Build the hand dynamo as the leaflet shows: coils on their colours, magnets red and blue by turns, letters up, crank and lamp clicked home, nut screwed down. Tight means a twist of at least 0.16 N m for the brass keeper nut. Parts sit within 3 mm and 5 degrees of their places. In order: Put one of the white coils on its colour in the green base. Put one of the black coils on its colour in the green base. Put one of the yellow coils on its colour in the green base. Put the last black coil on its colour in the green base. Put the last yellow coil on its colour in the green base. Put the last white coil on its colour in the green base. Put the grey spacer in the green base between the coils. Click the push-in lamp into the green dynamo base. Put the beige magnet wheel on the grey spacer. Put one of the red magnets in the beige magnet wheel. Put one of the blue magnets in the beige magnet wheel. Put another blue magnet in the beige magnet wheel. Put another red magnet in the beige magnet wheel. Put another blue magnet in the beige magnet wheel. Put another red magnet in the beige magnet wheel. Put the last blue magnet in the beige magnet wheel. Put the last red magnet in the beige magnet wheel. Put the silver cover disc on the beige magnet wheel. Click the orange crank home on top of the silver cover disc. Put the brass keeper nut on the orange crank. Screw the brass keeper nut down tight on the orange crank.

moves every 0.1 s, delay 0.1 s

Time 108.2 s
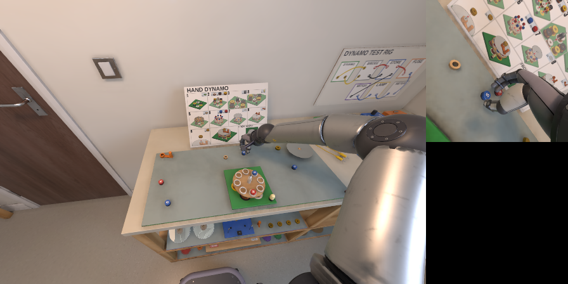C544 R540623369500600500473501596028t513519604i520560605m505560606r492534555e573537291

hold
R499500499
hold
hold
hold
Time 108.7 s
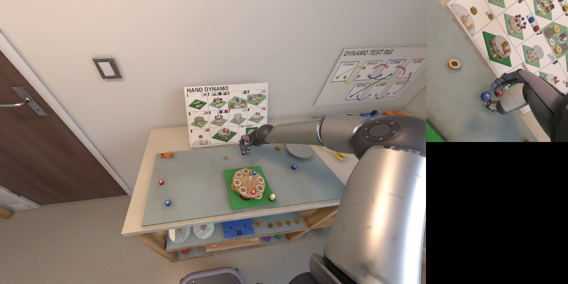C544 R540624369500600500473500596028t513519604i520560605m505560606r492534555e573537291

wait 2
R499504499
R499508498t500502500i500497500m500498500
R499511498t500504499i500498499m500497499
R499509499t500502500i500498500m500498500
R499506499t500504500i500499500m500498500
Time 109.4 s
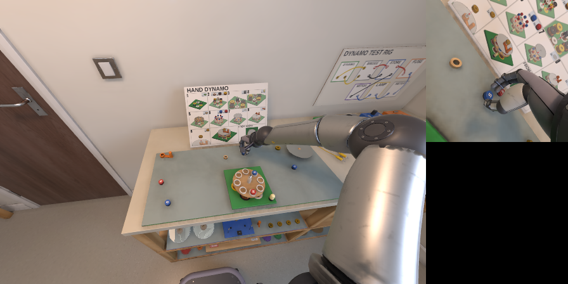C544 R540626369500600500473500596025t513521604i520558605m505558605r492534555e571538292

Rt500506499i500497500m500497499r500500498
Rt500499500i500499500m499500500r500500501
Rt500502500i500497500m500496500r500500501
Rt500502501i500496501
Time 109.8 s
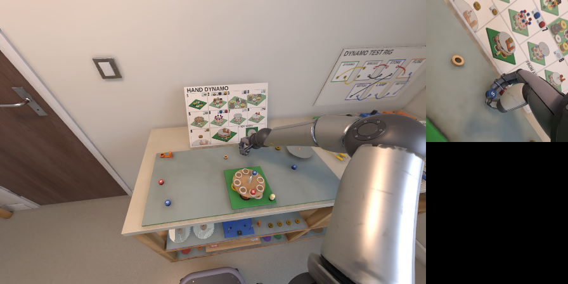C544 R540628369500600500473500596018t513525604i520556605m505556605r492534554e570538293

Ri500496500m500495500
Rt500499500i500495500m500500499
Rt500502499i500498499m500499499
Rt500507498i499497499m500497499r500500499
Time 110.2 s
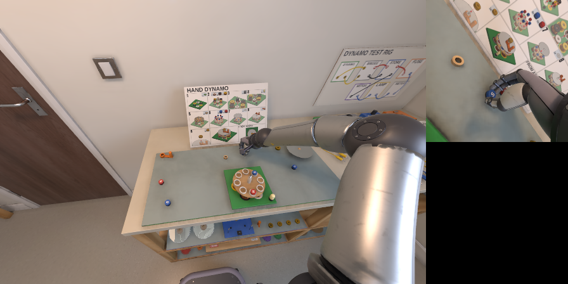C544 R540628369500600500473500596016t513525605i520553606m505553605r492534556e570538293

R499498499t500509498r500500497
R499492499t500506499m500498500
R498484497m500498499e505494493
R495474487m500497499r500500498e505484485
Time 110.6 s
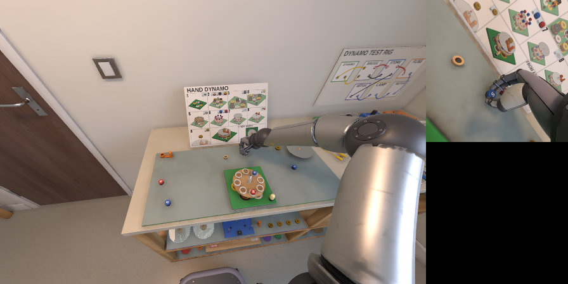C544 R540627369500600500473500596015t513526604i520552605m505553605r492534553e571538293

R491467475500499500500t501505499e502473476
R486467460
R483472450500498500500r500501499
R481480445t500506498r500501499
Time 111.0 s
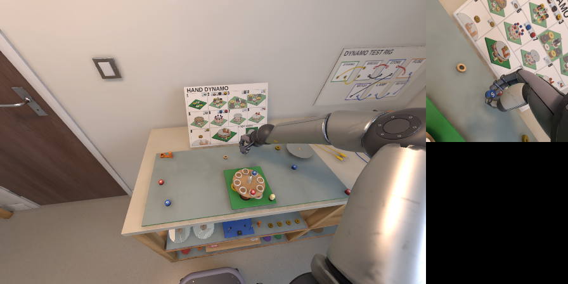C544 R538619363500600500472500596015t513525605i520552605m505553605r492534551e571531287

R482488444499498500500t500507498i500497499r500501498e467460467
R483496444t500508498i500496499m500497499
R483502444499498500500
R485507452t501507498m500496498r500500499e543511484
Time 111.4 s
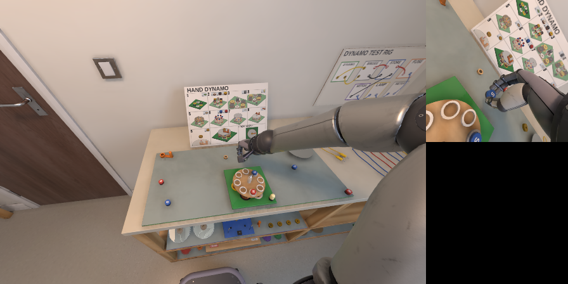C544 R533613346500600500470500596014t513526604i520552605m505553605r492535550e563518276

R488509465e535515493
R491508479
R494506490
hold
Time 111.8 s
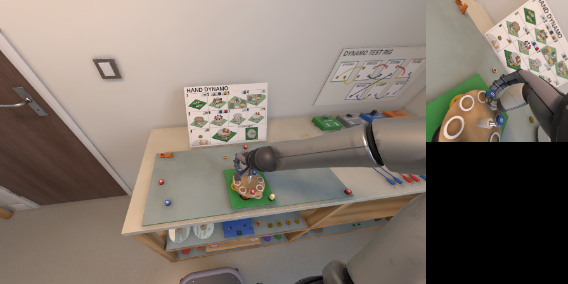C544 R528616334500600500469500595014t513526604i520552605m505552605r492535549e575522272

hold
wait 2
R499500499
R499502499
R499504499
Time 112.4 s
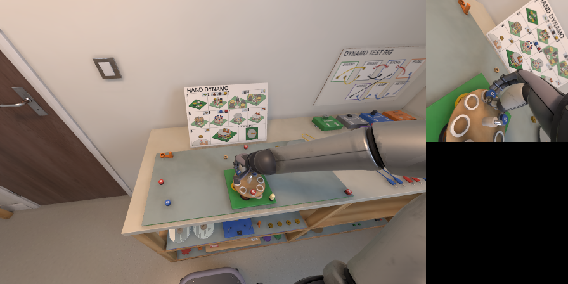C544 R528617333500600500469500595014t513526604i520552605m505552605r492535549e576523273

R499506499
R500507499i499497499
R500506499t500503500i500499500m500499500
Rt500499500i500501500m500501500
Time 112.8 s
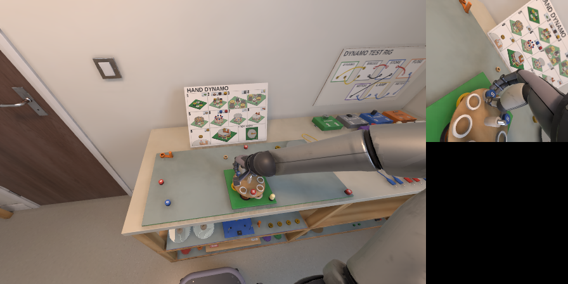C544 R528619332500600500469500595014t513526604i520552605m505552605r492535549e578524274

Rt500498500i500502500m500502500
Rt500497500i500503500m500503500
Rt500496500i500504500m500504500
Rt500498500
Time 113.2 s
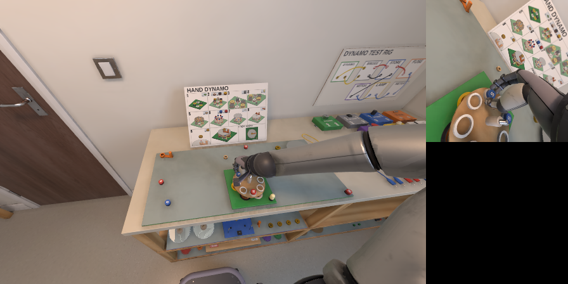C544 R528619332500600500469500595019t513523605i520555606m505555605r492535549e578525274

Ri500503500
Rt500499500r500499503
Rr500499505
hold
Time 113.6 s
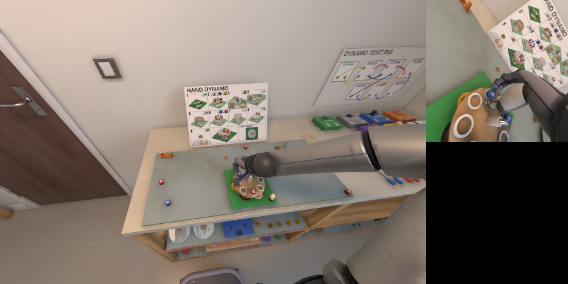C544 R528620332500600500469500595024t513521605i520558606m505558605r492534550e578525274

Rr500500504
hold
hold
R496494500
R490489499500498500500t500498500i499501500m500502500
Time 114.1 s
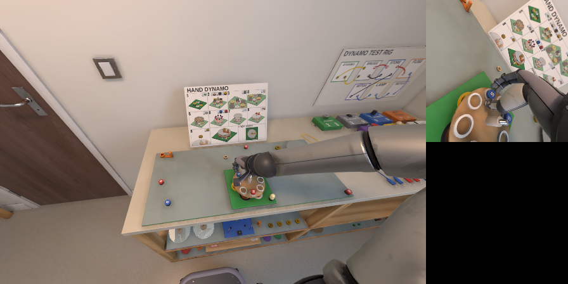C544 R528620332500600500469500595025t513521605i520558606m505558605r492534555e578525274

R473487499500495500500
R456489497500491500500i500501500
R441493497500488500500e465493519
R433496497500486500500e461497523
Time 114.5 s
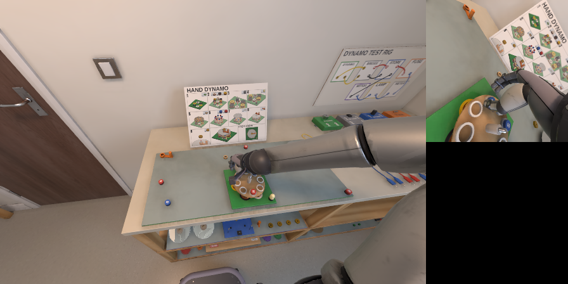C544 R522616332500600500465500594028t513519605i520559606m506559605r492534555e573522275

R429499496500485500500e458499525
R428500496500485500500
R428502495500484500500
R428502496500485500500
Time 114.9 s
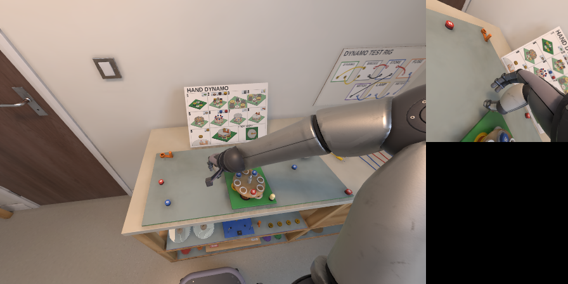C544 R501616331500600500451500587028t513519605i520560606m506559605r492534555e559520282

R428504496500485501500
R428505496500485501500e448509513
R428507495500485501500e448513512
R429508496500485501500e449516511
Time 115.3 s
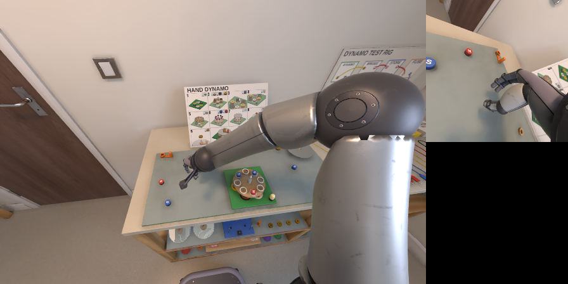C544 R479617330501600500438501578028t513519605i520560606m506560605r492534555e542521287

R431510496500485501500e453520512
R436512497500486501500
R450513497501489500500
R465513498501493500500
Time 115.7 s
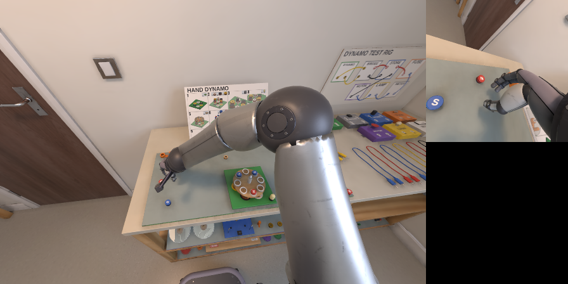C544 R458620328500600500426501567028t513519605i520560606m506560605r492534555e527527290

R481510498501496500500
R491506499
R497501500500499501500
R499500500
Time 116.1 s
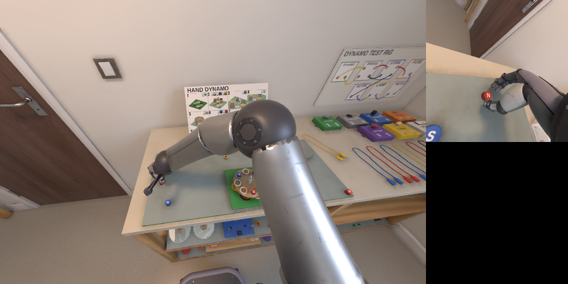C544 R449624328501600500422500562028t513519605i520560606m506560605r492534555e521532293

hold
hold
R500504500
R500508500t500503500i500498500m500498500
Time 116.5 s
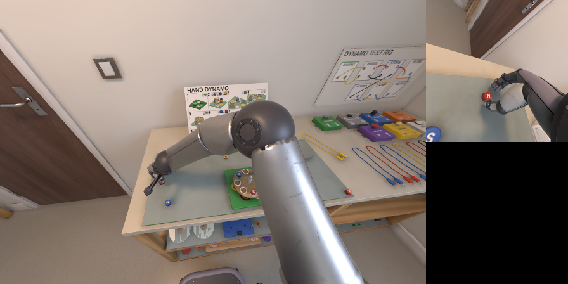C544 R448624328500600500421500562028t513519605i520560606m506560605r492534555e521533293

R500511500t500505499i500497499
R500510500t500502500i500498500e497506503
Rt500504499i500497499e500505504
Rt500499500i500501500
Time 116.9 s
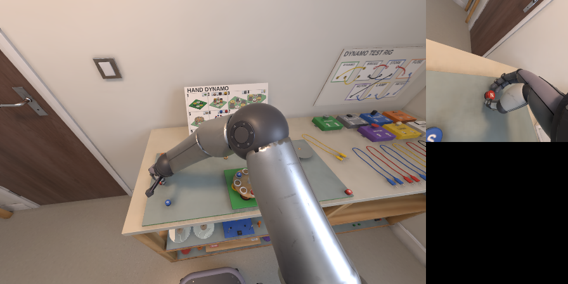C544 R448627328500600500421500562023t513522604i520557605m505558605r492534555e519534293

Ri500501500
Rt500502500i500497500m500496500
Ri500496500
Rt500504500i500496500m500495500
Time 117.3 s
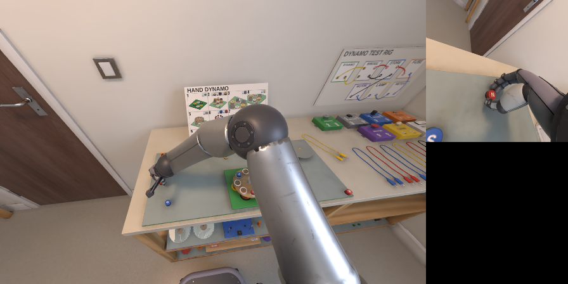C544 R448628328500600500421500562020t513523604i520556605m505556605r492534555e519535294

Ri500496500m500495500
Rt500498500i500496500m499500500
Ri500495500m500501500
Rt500503500i499500500m500498500
Rt501508499i499500500m500496499r500500498
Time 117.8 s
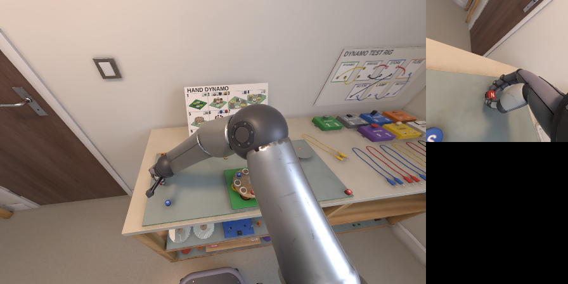C544 R448628328500600500421500562017t513523604i520551605m505553605r492534555e520535294

R500499500t500506499
R501493500t500505499i500498499r500500498
R505485499r500500498
R519476498t500505499r500500498
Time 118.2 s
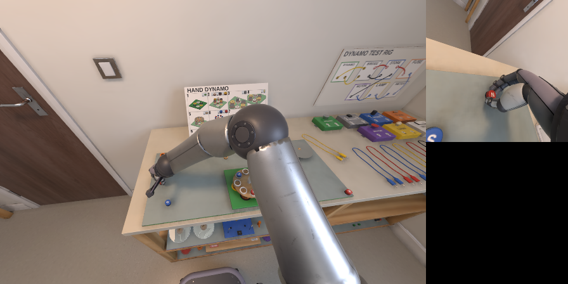C544 R448627328500600500422500562015t513525604i520552606m505552605r492534553e520534294

R535472497m500497499r500500498
R551473496r500501498
R561477495500501500500
R567483494t500506499m500496499
